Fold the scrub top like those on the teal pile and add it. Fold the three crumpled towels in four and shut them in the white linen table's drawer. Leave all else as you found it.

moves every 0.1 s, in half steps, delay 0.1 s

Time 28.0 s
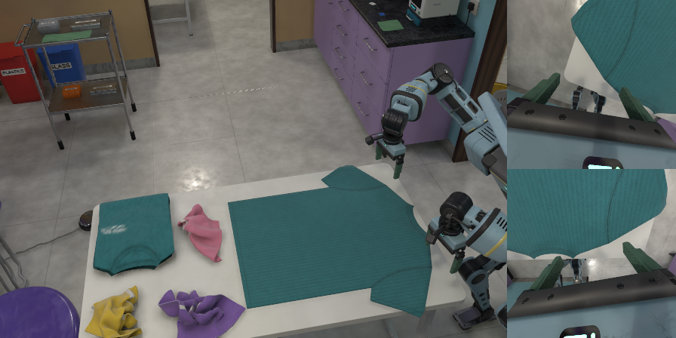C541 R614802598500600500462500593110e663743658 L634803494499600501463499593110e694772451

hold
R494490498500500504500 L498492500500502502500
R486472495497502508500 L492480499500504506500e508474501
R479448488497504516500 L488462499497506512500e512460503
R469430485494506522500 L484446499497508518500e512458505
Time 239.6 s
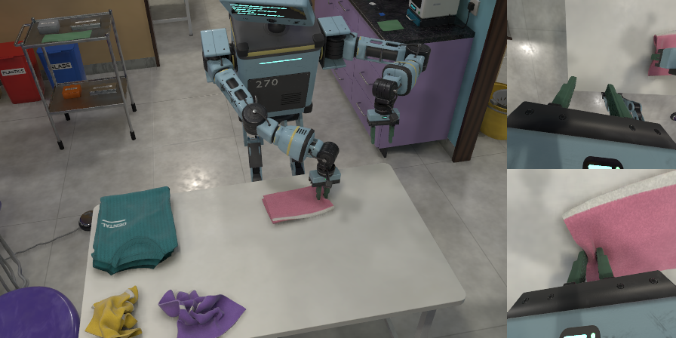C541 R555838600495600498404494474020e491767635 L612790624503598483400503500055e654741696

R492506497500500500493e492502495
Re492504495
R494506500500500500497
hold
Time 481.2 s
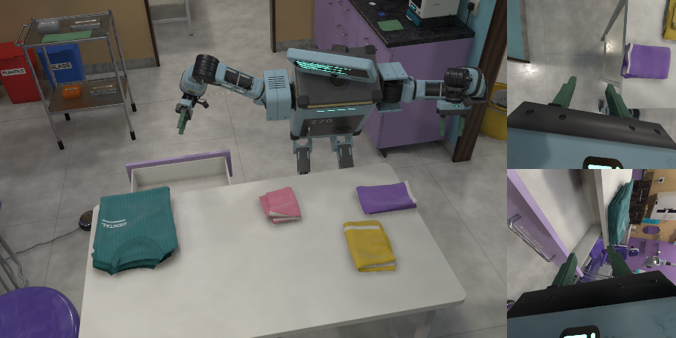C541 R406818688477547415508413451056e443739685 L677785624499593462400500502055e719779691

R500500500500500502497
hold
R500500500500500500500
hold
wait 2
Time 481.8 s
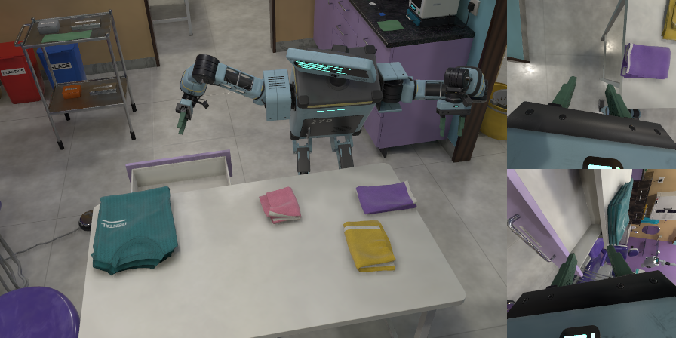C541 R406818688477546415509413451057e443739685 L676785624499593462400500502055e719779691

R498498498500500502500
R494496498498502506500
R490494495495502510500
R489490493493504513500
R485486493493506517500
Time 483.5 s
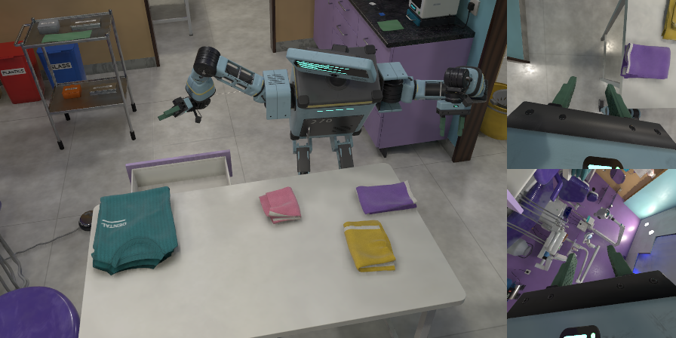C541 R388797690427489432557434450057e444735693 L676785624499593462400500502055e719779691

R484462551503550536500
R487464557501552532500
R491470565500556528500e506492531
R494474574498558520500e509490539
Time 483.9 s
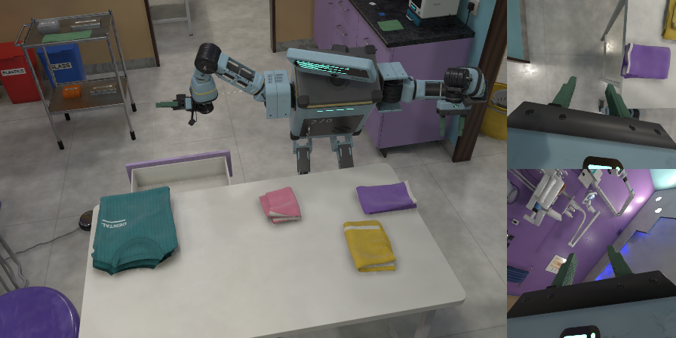C541 R384789702413469463549449429057e445734697 L677785624499593462400500502055e719779691

R500480580495560514500e513488541
R507488585491562507500e513490543
R515500587490562501500e512492545
R525508590488562497500e514494545
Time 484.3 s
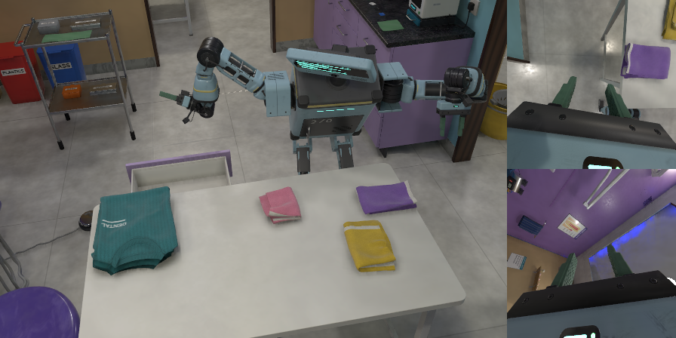C541 R385785719408461505517450415057e447732706 L677785624499593462400500502055e719779691

R533518589487562493500e514496545
R540528579485562487500e514498547
R541538566483560483500e510502547
R536546549480554478500e508510545
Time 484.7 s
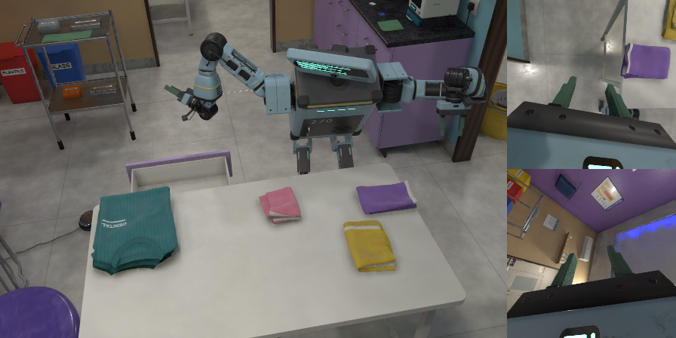C541 R392790737418470548475443422057e450731716 L677785624499593462400500502055e719779691

R526554526478548476500e503514540
R518556503474544474500e497520536
R509558483470538472500e495524532
R503558462464532469500e494524530
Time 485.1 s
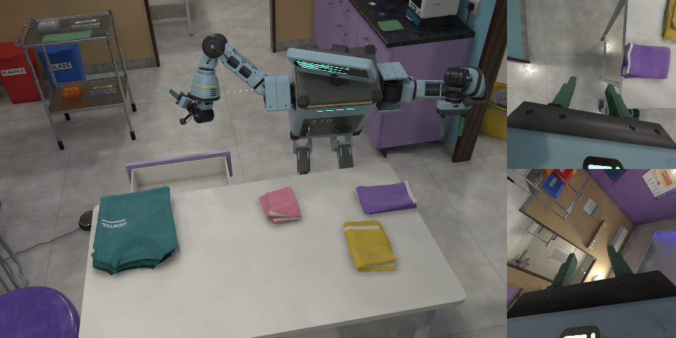C541 R397801741437495577440440447057e450734724 L676785624499593462400500502055e719779691

R500556446461526467500e492526525
R503550434459520465500e492526523
R506544426457514464500e494526522
R509538418455510464500e494524522
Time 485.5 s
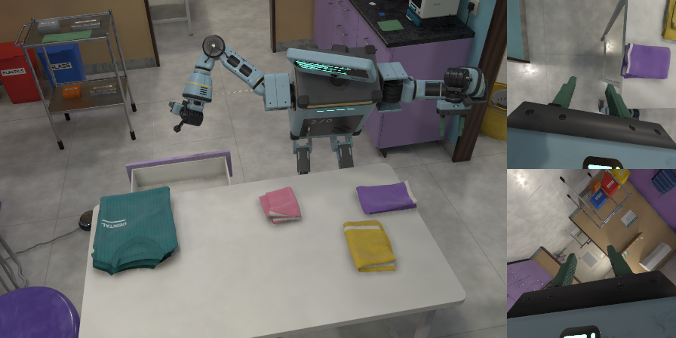C541 R398813728455532583418448476057e448739730 L676785624499593462400500502055e719779691

R511530413453506464500e494524520
R513520409453502464500e495524518
R515510409453498466500
R515502409454494470500
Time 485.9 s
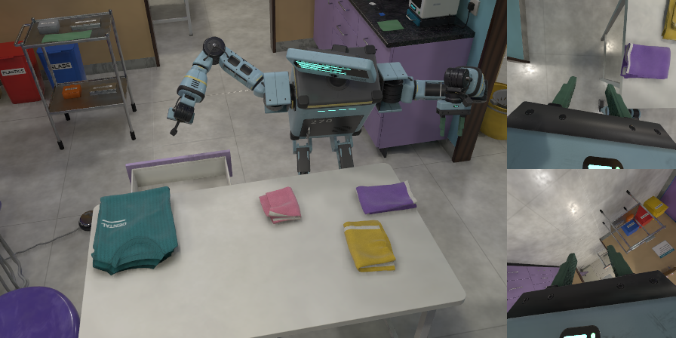C541 R400818712470564570407465492057e447744734 L676785624499593462400500502055e719779691

R517494411456492472500
R517486415458490475500
R516478421460488479500
R518474429461488481500e499512510
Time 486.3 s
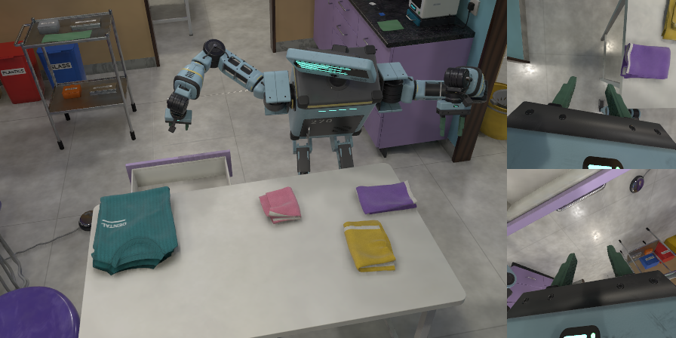C541 R405816691485590541401486494057e446749736 L676785624499593462400500502055e719779691

R517472437465490483500e499510508
R514472447469490485500e499512508
R512472453473490488500e498512506
R511476461477492490500e498510506
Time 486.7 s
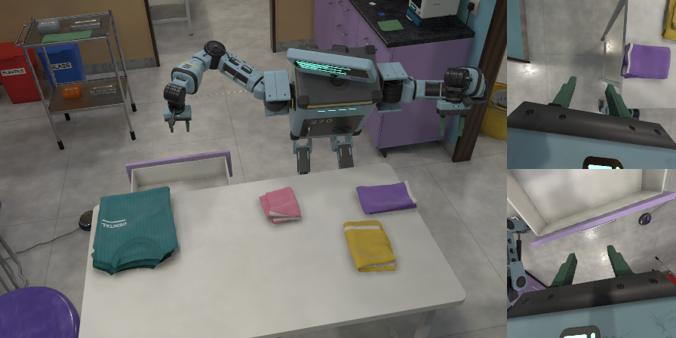C541 R409810678494598517401496488057e446752738 L677785624499593462400500502055e719779691

R508480471481494492500e500508506
R508484479486494495500
R505488486492496497500
hold
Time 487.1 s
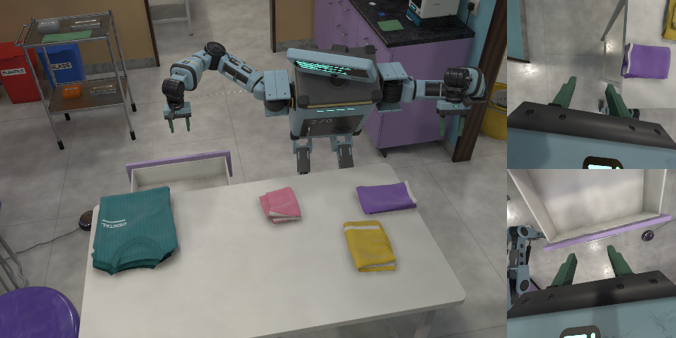C541 R411806673499600505401500484057e445754739 L676785624499593462400500502055e719779691

hold
hold
R513498483498500500500
R531498462
R551498438496500498500
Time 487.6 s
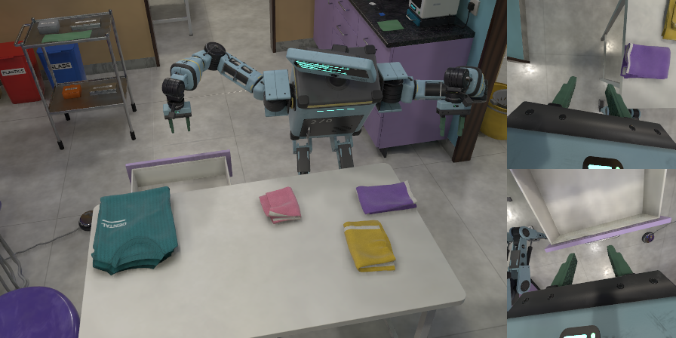C541 R412805671499600503401500484057e445754739 L676785624499593462400500502055e719779691

R562496423496500496500
R569496415494500496500
R571496415494500496503
R571496415494500496500
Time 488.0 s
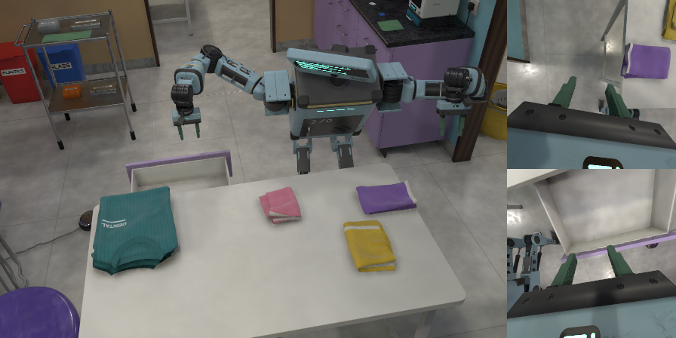C541 R423804658501600501401501483057e441753731 L677785624499593462400500502055e719779691

R571496415496500498496
R569496415494500498500
R567498421494500496500e470532425
R542500451e474544448
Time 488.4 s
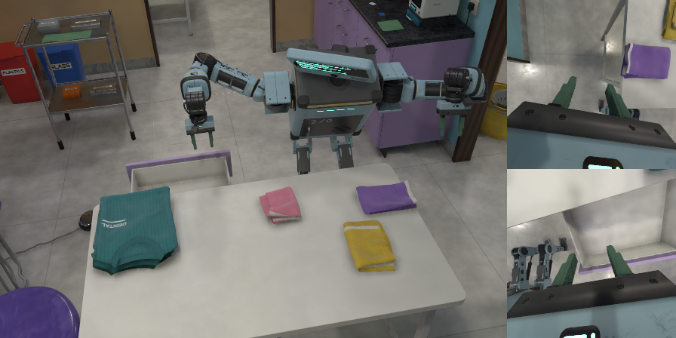C541 R440803638503600497401503483056e435755717 L677785624499593462400500502055e719779691

R514500481e482546474
Re487544489
Re489540491
Re491536489
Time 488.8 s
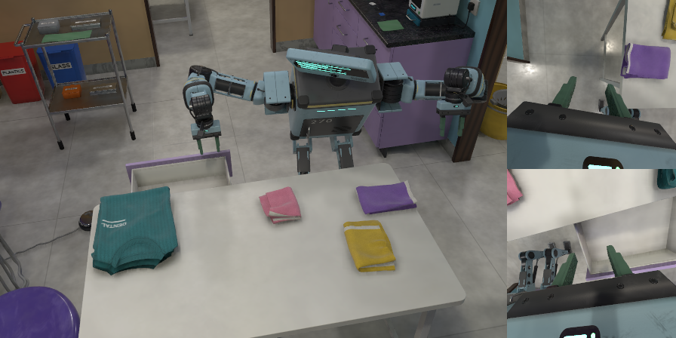C541 R446803632505600496401504484056e431765709 L676785624499593462400500502055e719779691

R502502500e493532487
Re493534487
Re495528490
Re497524492
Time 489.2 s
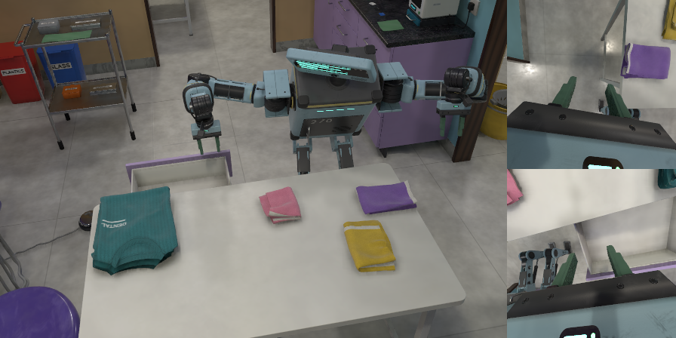C541 R446803632505600496401504484056e429772707 L677785624499593462400500502055e719779691

Re497522490
Re497522490
Re497522490
Re497524490
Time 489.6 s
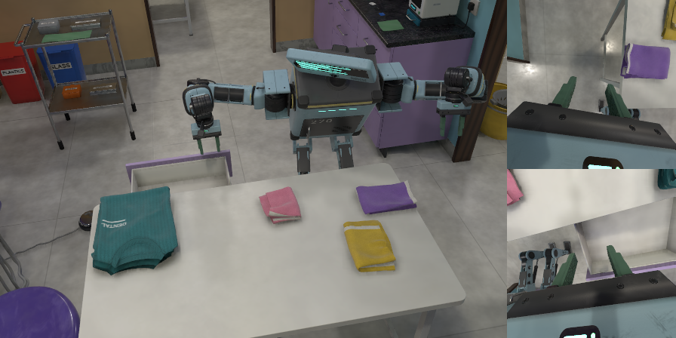C541 R446803632505600495401504484056e429777705 L677785624499593462400500502055e719779691

hold
R500502500e499512492
Re498516494
R509500489500500498500
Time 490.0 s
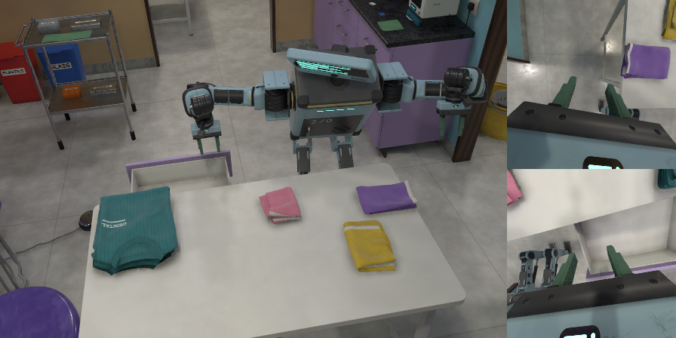C541 R446803632505600496401504484056e428781703 L676785624499593462400500502055e719779691

R535498459498500498500
R562498431496500498500
R577500420496500498500
R580502424496500496500
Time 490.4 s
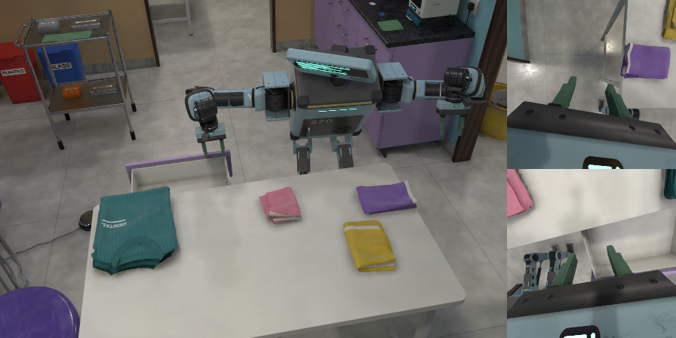C541 R453803624506600494401505483056e428781694 L676785624499593462400500502055e719780690

R580502428496502496500e515490419 Le500500498
R580502428494502496500
R582504426494502496500
R584506429496502496500
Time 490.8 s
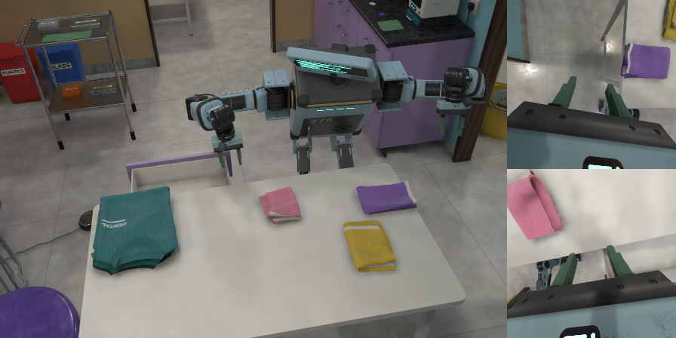C541 R470803609509599491402507484056e432780675 L676785624499593462400500502055e719780690

R584502429494502496500
R584502429494502496500
R582504428496502496500
R582504428496502496500e544472431
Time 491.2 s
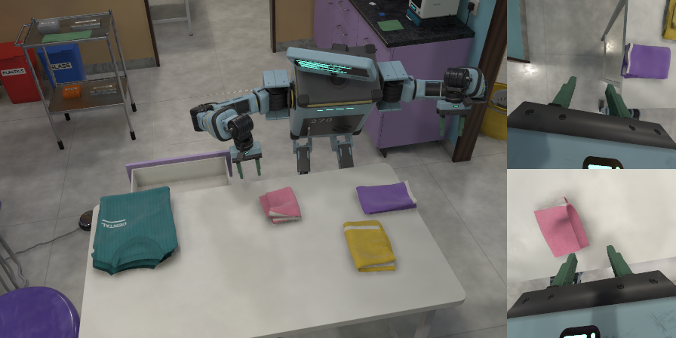C541 R489804594512599488402510486056e440780657 L676785624499593462400500502055e719780690

R582504428494502496500e547468438 Le500498500
R580502430494502496500e553482436
R584506431494502496500 Le500496502
R584508433494502498500
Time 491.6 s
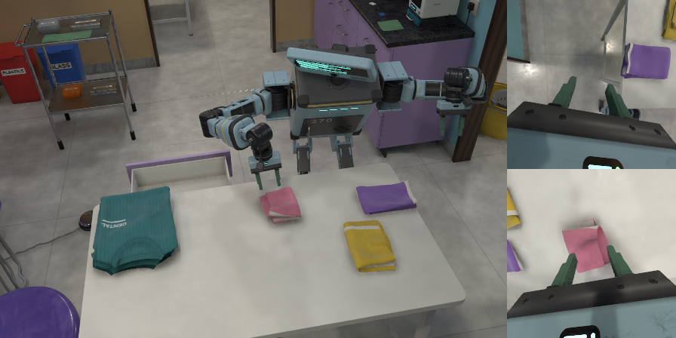C541 R507805579515598486402513487056e451776642 L677785624499593462400500502055e719780690

R587510437492502495500
R589518441492504495500
R589516441492504495500
R589516441492504495500
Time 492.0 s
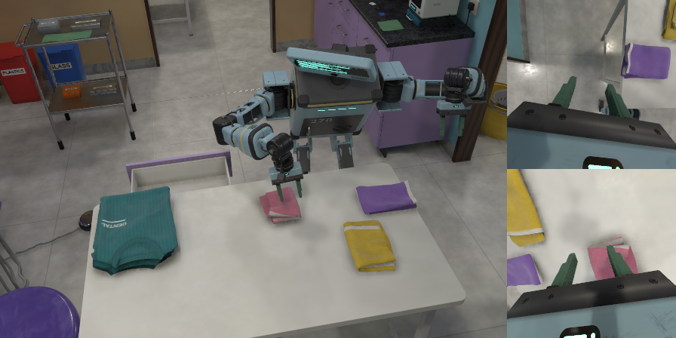C541 R524807567517597483402515488056e466776630 L677785624499593462400500502055e719779690

R591516439492504495500
R589516441492504495500
R589516441492504495500
R589516441492504495500
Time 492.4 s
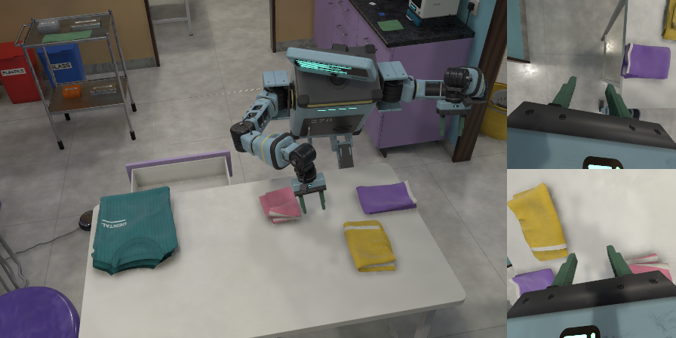C541 R546810554520595477402519490056e483777621 L677785624499593462400500502055e719779690

R589514439492502495500
R585514443492502495500
R568510455492504497500
R545506469
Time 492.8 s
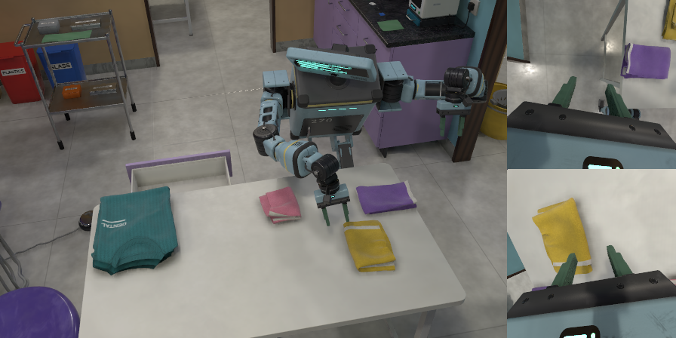C541 R565814542523593473403522491056e506778616 L677785624499593462400500502055e719779690

R519502484
R505500492
hold
hold
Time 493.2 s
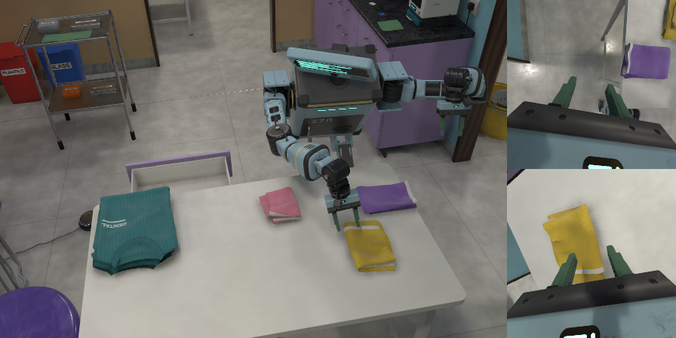C541 R572815538523593471403522492056e515778616 L676785624499593462400500502055e719779690

hold
R502510498500500500503
R508520495
R513534491502498500495
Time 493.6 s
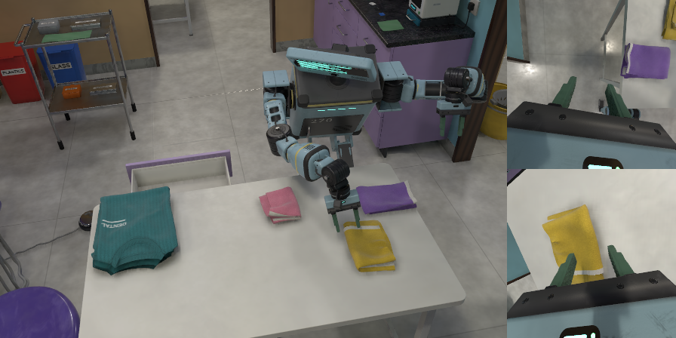C541 R572816537523593471403522492059e515778616 L676785624499593462400500502055e719779691

R517542489502498500494
R517544491
R515540491
R509534493500500500500
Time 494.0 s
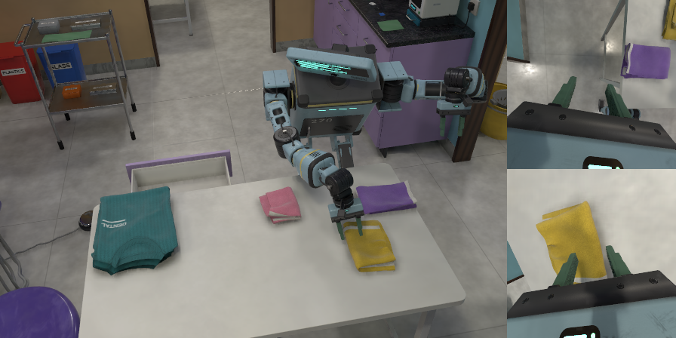C541 R575825535524593472403522492053e522781616 L677785624499593462400500502055e719779691

R504528496
R500524498
R502524498
R502520498
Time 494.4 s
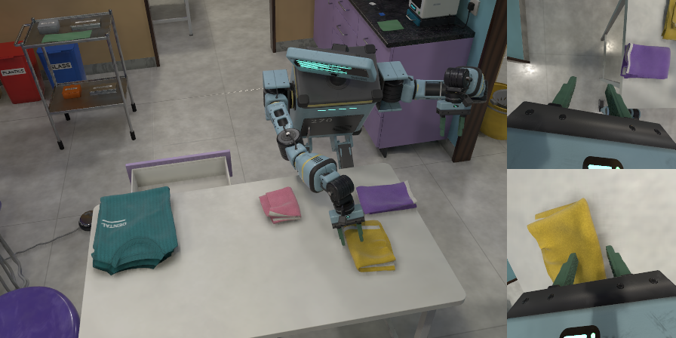C541 R576831534524593472403522492053e525784617 L676785624499593462400500502055e719779691

R502514498
hold
hold
hold
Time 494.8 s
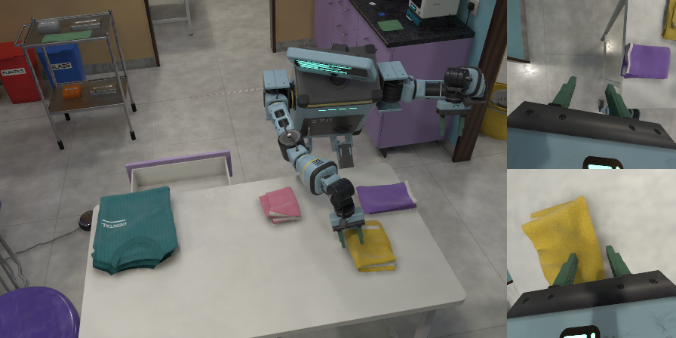C541 R577833534524593472403522492053e526786617 L676785624499593462400500502055e719779691

hold
R500502500
R500504500
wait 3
R500502500
R500504500
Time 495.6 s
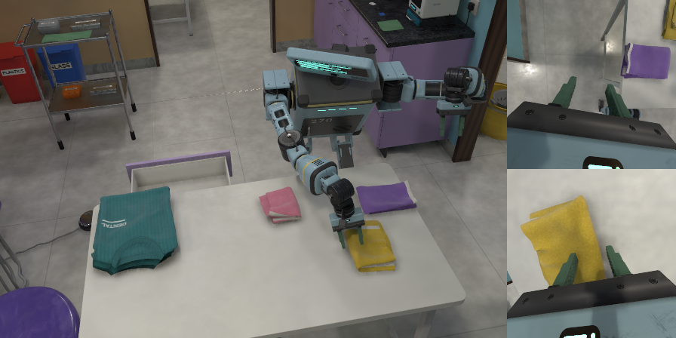C541 R577834534524593472403522492053e526786617 L676785624499593462400500502055e719779691

hold
hold
hold
R500502500
R500504500
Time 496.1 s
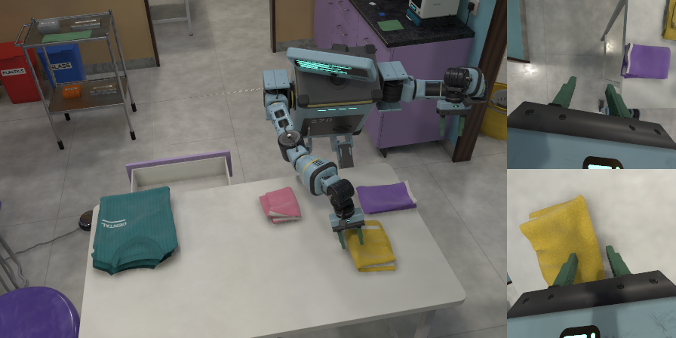C541 R577834534524593472403522492053e526787617 L677785624499593462400500502055e719779691

hold
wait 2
R500502500
R500504500
hold
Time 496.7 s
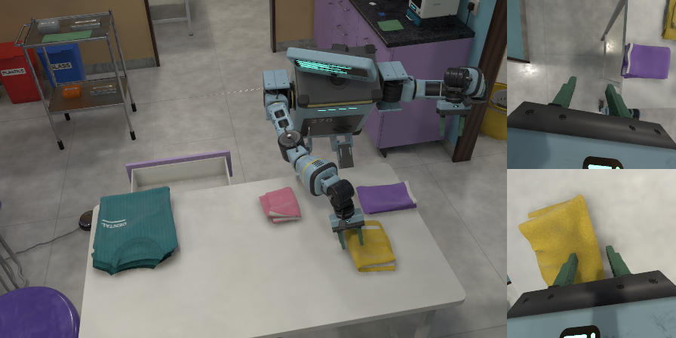C541 R577835534524593472403522492053e526787617 L676785624499593462400500502055e719779691

hold
hold
R500502500
R500504500
hold
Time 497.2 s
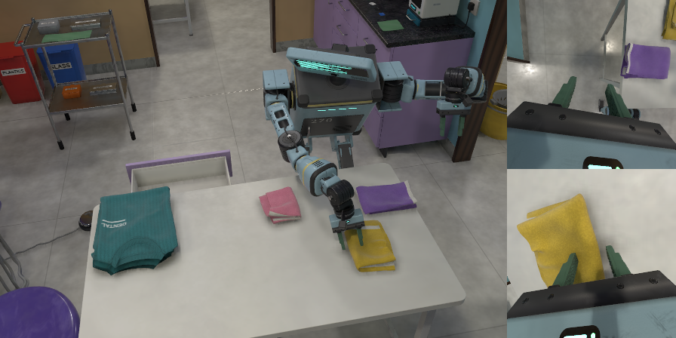C541 R577835534524593472403522492053e526787617 L676785624499593462400500502055e719779691

hold
hold
R500502500
R500504500
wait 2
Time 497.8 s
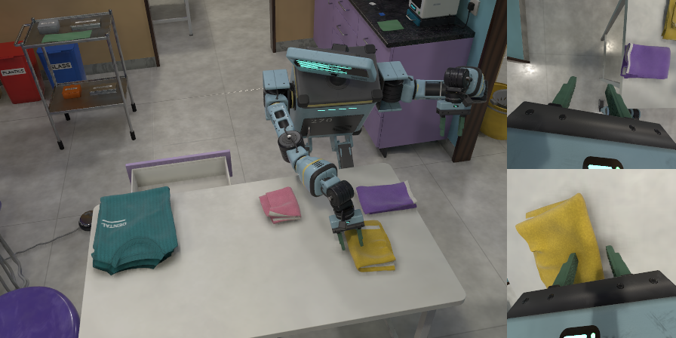C541 R577836534524593472403522492053e526788617 L676785624499593462400500502055e719779691

hold
R500502500
R500504500
hold
hold
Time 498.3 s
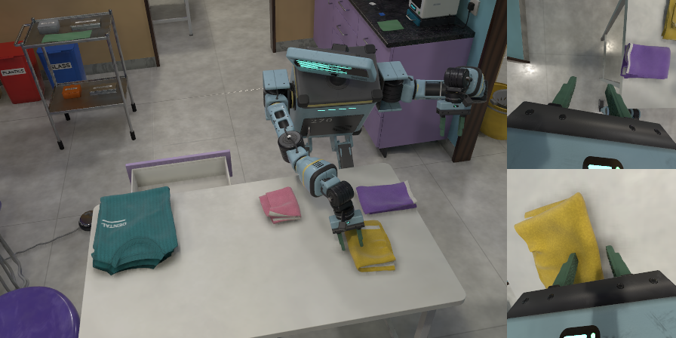C541 R577836534524593472403522492053e526788617 L676785624499593462400500502055e719779691

hold
R500504500
hold
R500504500
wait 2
R502504500500500500496
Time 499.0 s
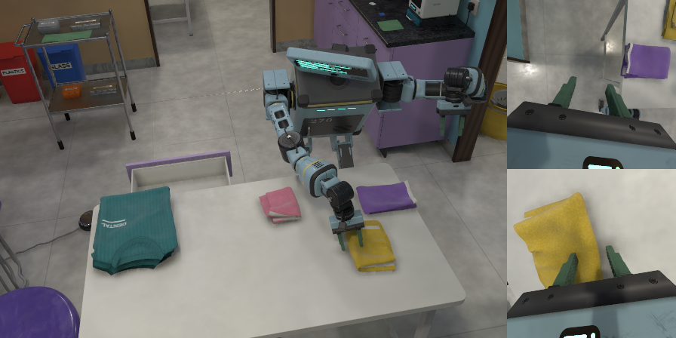C541 R577837534524593472403522492053e526788617 L676785624499593462400500502055e719779691

R504504500500500500491
R504502500
R504502500502500500496
R506502500
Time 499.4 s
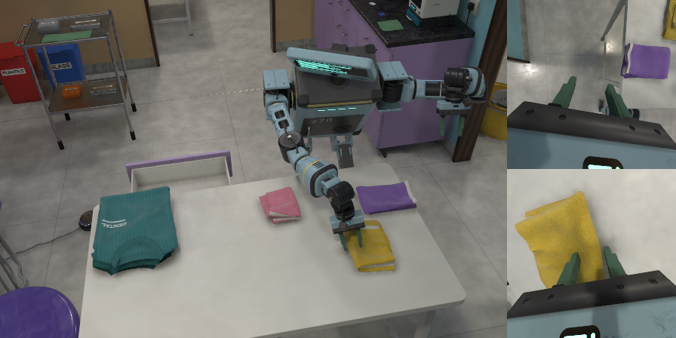C541 R577837534524593472403523492044e526788617 L676785624499593462400500502055e719779691

R506502500500498502494
R506502500
R504502500500500500496
R506502500
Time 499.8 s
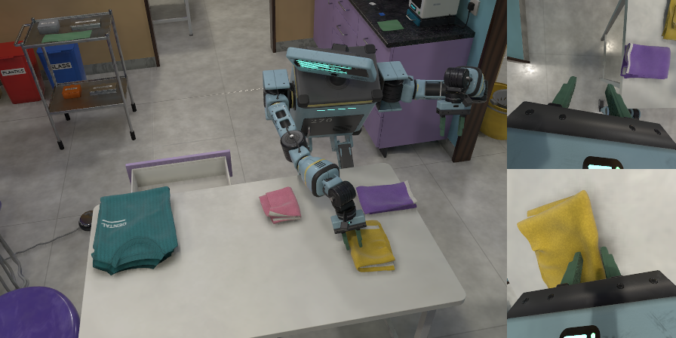C541 R578837534524593472403522491035e528788617 L676785624499593462400500502055e719779691

R504504500500500500495
R506504500
R504504500500500502495
R506502500
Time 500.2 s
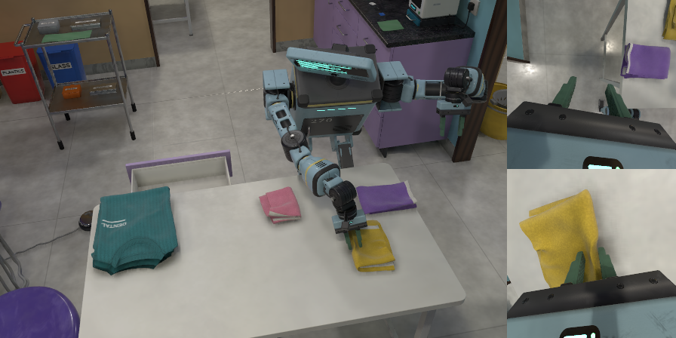C541 R579836534524593472403523491022e529788617 L676785624499593462400500502055e719779691

R504504500502500500495
R506504500
R506504500500500500500
hold
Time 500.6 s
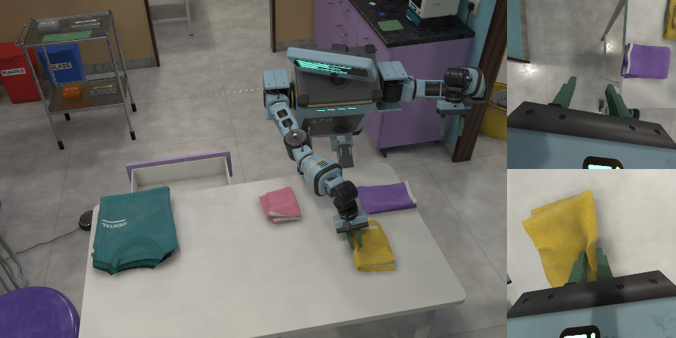C541 R580836534524593473403523491018e532787618 L676785624499593462400500502055e719779691

hold
hold
R502504500500500500491
hold
R500504500
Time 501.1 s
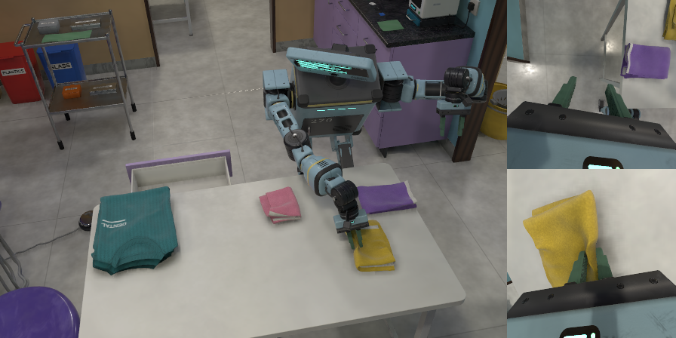C541 R581836534524593472403523491017e531787618 L676785624499593462400500502055e719779691

hold
R500506500500500502493
R500506500500500502493
R500506500502500500494
